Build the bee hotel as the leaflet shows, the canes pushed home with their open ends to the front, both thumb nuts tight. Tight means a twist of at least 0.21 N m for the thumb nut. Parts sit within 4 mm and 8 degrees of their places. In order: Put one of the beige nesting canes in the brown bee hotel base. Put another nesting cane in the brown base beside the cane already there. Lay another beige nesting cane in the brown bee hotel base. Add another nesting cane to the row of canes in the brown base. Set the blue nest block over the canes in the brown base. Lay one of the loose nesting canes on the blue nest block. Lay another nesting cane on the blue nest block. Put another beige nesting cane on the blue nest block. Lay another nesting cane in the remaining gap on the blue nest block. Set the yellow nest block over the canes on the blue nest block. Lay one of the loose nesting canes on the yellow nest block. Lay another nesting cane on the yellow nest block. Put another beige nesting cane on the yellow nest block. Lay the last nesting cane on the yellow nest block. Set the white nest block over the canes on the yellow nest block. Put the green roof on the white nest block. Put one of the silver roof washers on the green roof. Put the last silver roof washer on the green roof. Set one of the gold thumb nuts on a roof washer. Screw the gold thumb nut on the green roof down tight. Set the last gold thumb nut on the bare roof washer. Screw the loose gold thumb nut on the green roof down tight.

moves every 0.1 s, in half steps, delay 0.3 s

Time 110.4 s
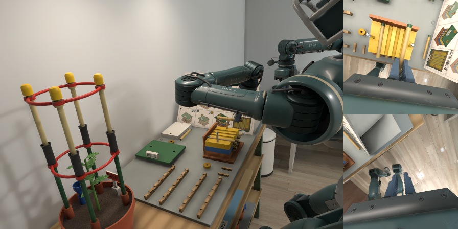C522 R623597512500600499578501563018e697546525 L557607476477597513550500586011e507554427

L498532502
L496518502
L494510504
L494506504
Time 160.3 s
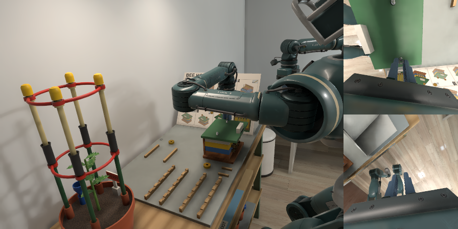C522 R626597512500600499580501560018e701546523 L550609488500600499436501577014e505559429

L500508500
hold
hold
hold
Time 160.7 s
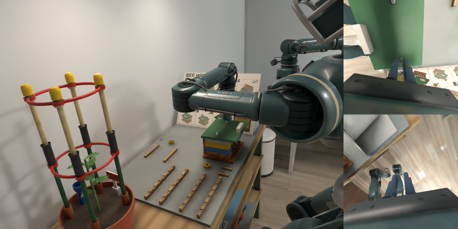C522 R626597512500600499580501560018e701546523 L550610488500600499436501577014e505559429

L498504500
L498500500
L498500498
L498500498
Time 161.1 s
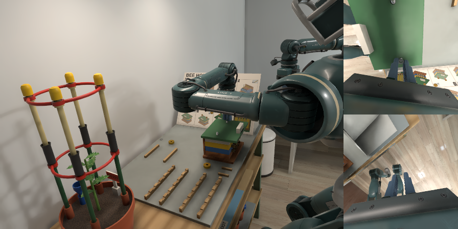C522 R626598512500600499580501560018e701546523 L550610488500600499436501577014e505559429

hold
L500502500
L500506500
hold
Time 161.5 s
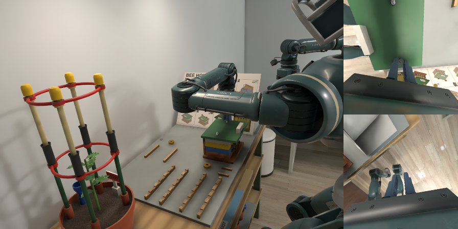C522 R626598512500600499580501560018e701546523 L550610488500600499436501577014e504559428

hold
hold
L500506500
L500512500500500500510
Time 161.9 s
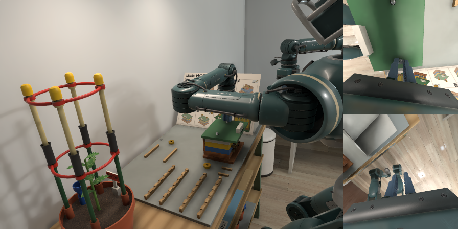C522 R626597512500600499580501560018e701546523 L550611488500600499436501577014e504560428

L500510500
hold
hold
hold
hold
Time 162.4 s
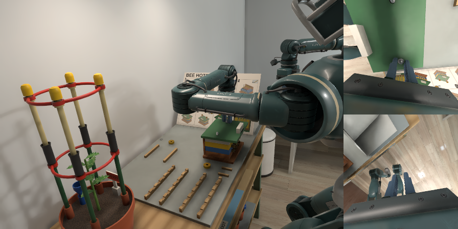C522 R626598512500600499580501560018e701546523 L550612488500600499436501577024e504561428

L494476504500508500500
L484456505500520498503
L471466510498546496500
L461494513496570494500
L452512518494582494500
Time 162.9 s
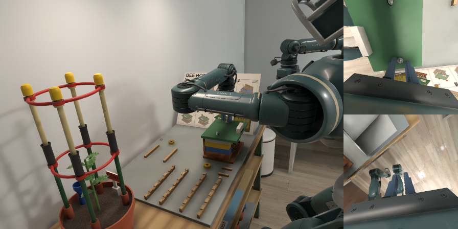C522 R626598512500600499580501560018e701546523 L549609488501600499439501579025e504560428

L450516518494586494500
L451516516496586494500
L451518516496586494500
L448516518496586494500
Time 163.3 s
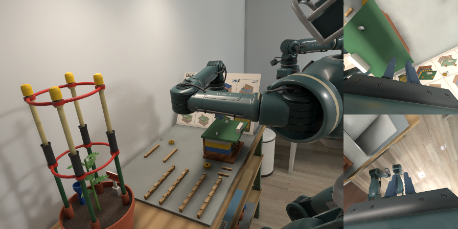C522 R626598512500600499580501560018e701546523 L540608491505600496485505599027e504560427

L448516518496586494500
L447516516496588494500
L449516516496586494500
L448516518496586494500
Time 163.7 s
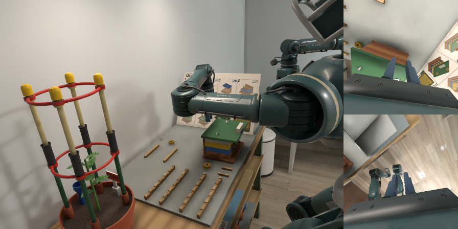C522 R626598512500600499580501560018e701546523 L530611494506599490545506589027e504562428

L446516518496586494500
L446516518496586494500
L444516518496588496500
L444516518494588502500
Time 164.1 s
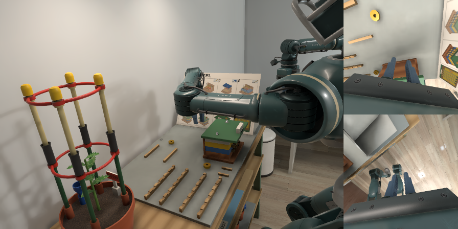C522 R626598512500600499580501560018e701546523 L519615498504599485589504546027e506564431

L444516520494586506500
L444514522495586508500
L442516522495586508500
L442516522495586508500
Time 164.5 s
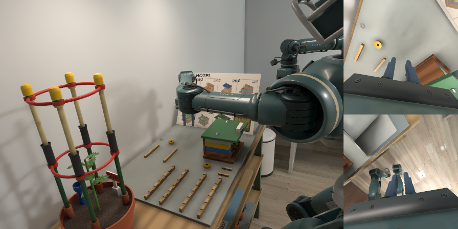C522 R626598512500600499580501560018e701546523 L507619501495598481599502485027e509564436

L444516522495586508500
L446516522495586508500
L446516522495586508500
L446516524495586508500
